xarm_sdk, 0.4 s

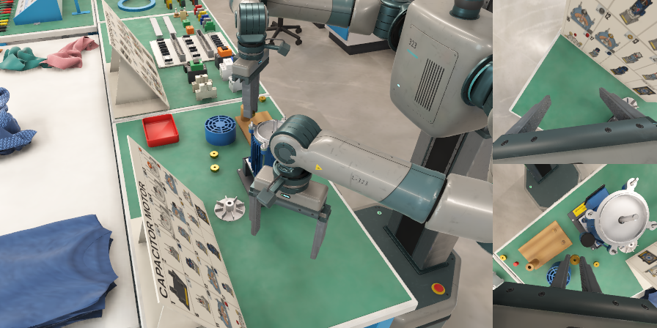R 561 -130 989, 0 0 -100, 70 72 0, 24. L 631 292 950, 0 0 -100, 71 -71 1, 122. Base. Camera 878 769 1621, -24 -71 -66, -95 32 0
right.set_servo_cartesian([561.3, -129.5, 988.9, -179.9, -0.1, 135.8])
right.set_gripper_position(158)
left.set_servo_cartesian([631.1, 291.7, 949.7, 179.7, -0.1, 44.9])
left.set_gripper_position(807)
base.move(0.0, 0.0, 0.0)

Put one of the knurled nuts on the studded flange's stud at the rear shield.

right.set_servo_cartesian([536.0, -97.9, 1041.6, -179.9, 0.0, 196.1])
right.set_gripper_position(125)
left.set_servo_cartesian([631.1, 291.5, 949.7, 179.6, -0.1, 44.9])
base.move(-0.1, 0.2, 0.0)
